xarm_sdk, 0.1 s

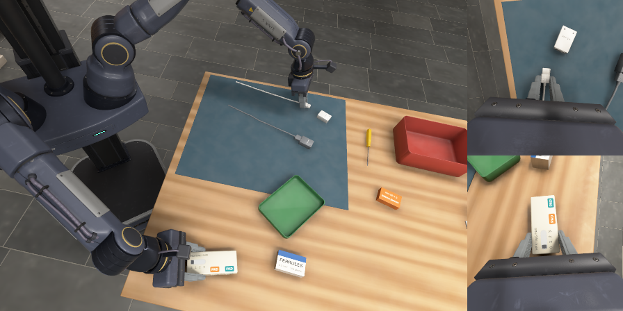R 679 171 16, 27 55 -79, 90 -43 0, 52. L 366 722 15, 23 19 -95, 64 -77 0, 17. Camera 800 150 708, -43 30 -85, 48 87 6
right.set_servo_cartesian([679.2, 171.2, 16.0, 179.9, -37.8, 64.4])
right.set_gripper_position(398)
left.set_servo_cartesian([366.0, 722.5, 14.6, -179.9, -17.7, 39.4])
left.set_gripper_position(130)

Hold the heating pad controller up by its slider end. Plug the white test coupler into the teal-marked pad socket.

right.set_servo_cartesian([679.2, 171.7, 21.9, 179.9, -37.7, 64.4])
right.set_gripper_position(322)
left.set_servo_cartesian([366.3, 721.7, 27.2, -179.9, -17.8, 39.4])
left.set_gripper_position(0)
